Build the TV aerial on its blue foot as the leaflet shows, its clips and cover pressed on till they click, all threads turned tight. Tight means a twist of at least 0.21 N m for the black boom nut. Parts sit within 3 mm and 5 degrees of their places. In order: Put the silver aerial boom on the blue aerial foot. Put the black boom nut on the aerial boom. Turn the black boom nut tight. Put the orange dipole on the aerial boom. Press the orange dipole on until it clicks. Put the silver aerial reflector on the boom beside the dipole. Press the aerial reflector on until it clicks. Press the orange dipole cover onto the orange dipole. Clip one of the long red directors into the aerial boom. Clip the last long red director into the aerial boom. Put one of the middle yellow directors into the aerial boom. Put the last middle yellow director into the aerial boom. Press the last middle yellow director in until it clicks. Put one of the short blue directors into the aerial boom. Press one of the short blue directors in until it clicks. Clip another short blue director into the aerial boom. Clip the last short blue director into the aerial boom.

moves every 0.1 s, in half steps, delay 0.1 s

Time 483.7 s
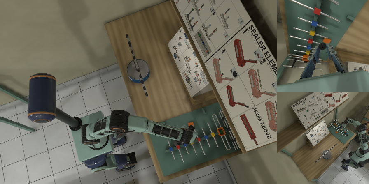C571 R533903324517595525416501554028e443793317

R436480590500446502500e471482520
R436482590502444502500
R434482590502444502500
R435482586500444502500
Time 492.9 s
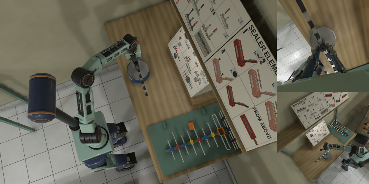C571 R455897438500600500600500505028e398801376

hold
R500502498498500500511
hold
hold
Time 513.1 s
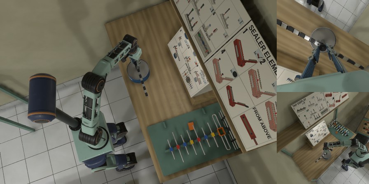C571 R455897438499600499425500566028e412797368

R502502502500616498500e469504516
R504502502500616498500
R504502502500614498500
R504502500500616498500
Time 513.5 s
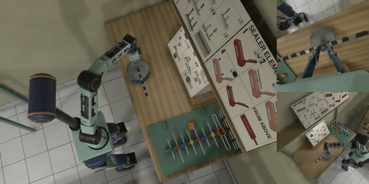C571 R455897438499600500501500600028e406798371

R504502500500614498500
R502502500498614498500
R502502500498616500500
R502502498500612500500
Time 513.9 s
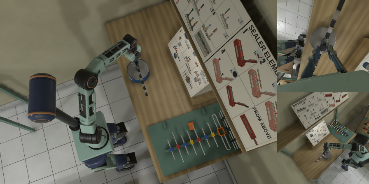C571 R455897438500600500577500564028e401800374

R502502498500594500500e475512516
R502502498498570500500
R500502498498538500500
hold
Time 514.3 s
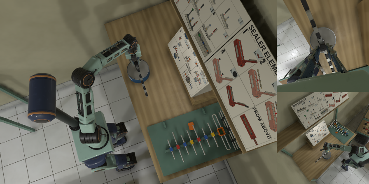C571 R455897438500600500600500507028e397802377

hold
R500502498500500500511
hold
hold
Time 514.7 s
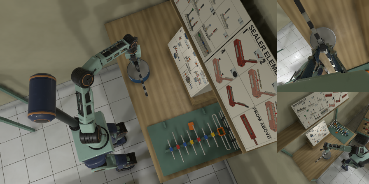C571 R455898438500600500600500504033e397802377

hold
R500500500500494500500
R500500500500472500500
R500500500500446500500
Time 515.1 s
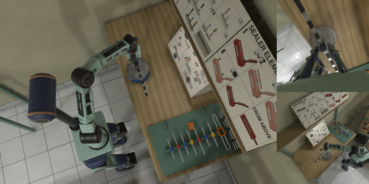C571 R455898438500600500600500509039e398801376

R500498500500418500500
R502498500500398500500
R502500500500388500500
R500500500500386500500
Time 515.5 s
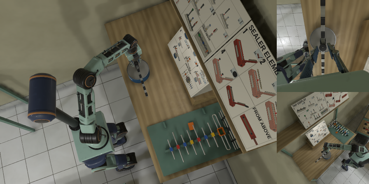C571 R455898438500600500573500568039e403799373

R498500500500386500500
R500498500500386500500
R500498500500384500500
R500500500500382500500e517496489
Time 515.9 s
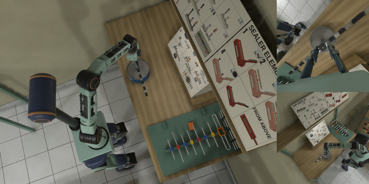C571 R455897438500600499496501600039e408797370

R500500500500388500500
R500500502500386500500
R502498500500386500500
R500500500498386500500
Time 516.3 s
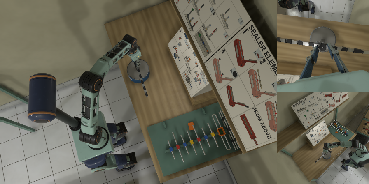C571 R455897438500600500422500562039e412797367

R500500500498384500500
R500500500500386500500
R502500498500386500500
R500500498498384500500
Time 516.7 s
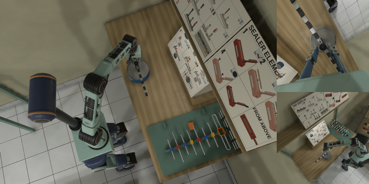C571 R455897438500600500402500480039e417796364

R500500500498384500500
R500500502500384500500
R500500500500386500500e517500491
R500500500498386500500
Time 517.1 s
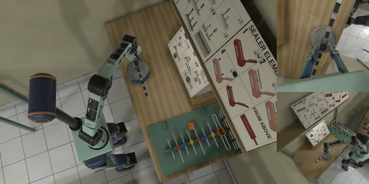C571 R455897438501600500451500413039e422796362

R498500500498384500500
R500500500500390500500
R502500500500408502500
R502500500498428500500
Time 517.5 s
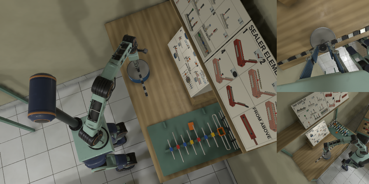C571 R455897438501600500532500405039e427797360

R500500500500462500500
R498500500
hold
R500502500500500500500
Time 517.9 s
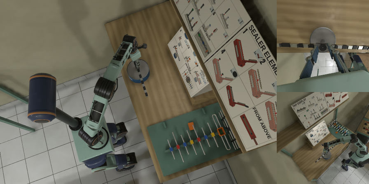C571 R455897438500600500554500416039e428798359

R500500500
R500500500500500500461
hold
hold
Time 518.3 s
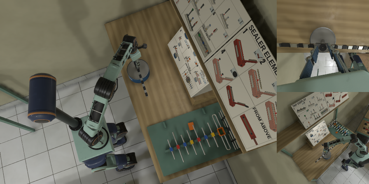C571 R455897438500600500554499416035e428798359

hold
hold
hold
R500500500500504500500
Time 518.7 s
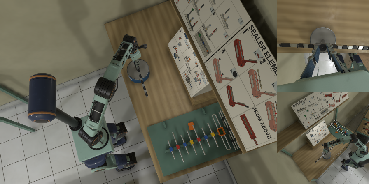C571 R455897438500600500554500416028e428798359

R500500500500526500500
R500500500500552500500
R500500500500580500500
R500500500500600500500
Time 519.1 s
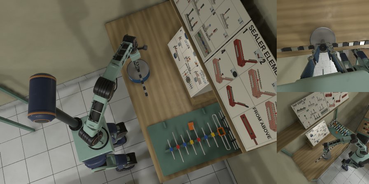C571 R455897438500600499529499404028e426797360

R500500500502606500500
R500500500502610500500e471496512
R500500500502612500500
R500500502500610498500
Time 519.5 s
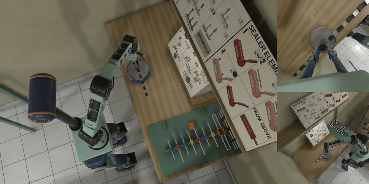C571 R455897438500600499451499413028e421797363

R500500502500610498500
R500500502502612498500
R500500502502610498500
R500500502502610498500
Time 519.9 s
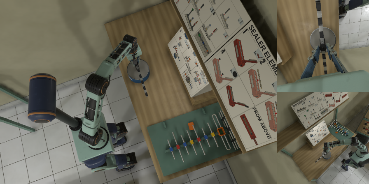C571 R455897438500600499403500478028e416797365

R502500502502610498500
R502500502500612498500
R502502502500610498500e473502516
R502502502500610498500
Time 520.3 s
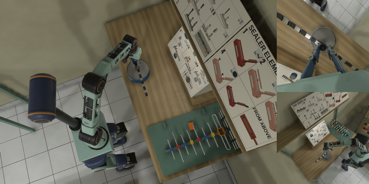C571 R455897438499600499418500557028e412797368

R502502502500610498500
R502502502500610498500
R502502502500612498500
R502502500500610498500
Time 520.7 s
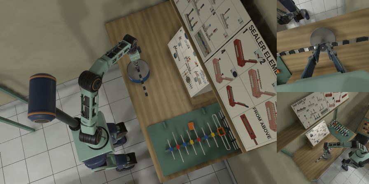C571 R455897438500600499486501599028e407798370

R502502500500610498500
R502502500500610498500e473510518
R502502500500612500500
R502502500500610500500
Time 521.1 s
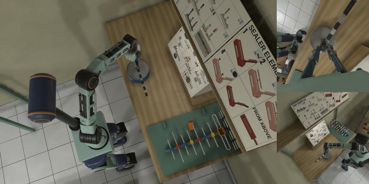C571 R455897438500600500564500577028e402799373

R502502498500590498500
R502502498498570498500
R500502500498540500500
hold
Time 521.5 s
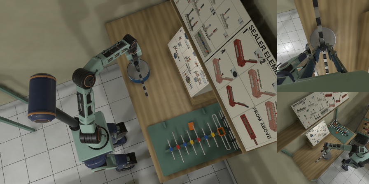C571 R455897438500600499596500529028e399801375

R500502500
hold
R500502500500502500512
hold
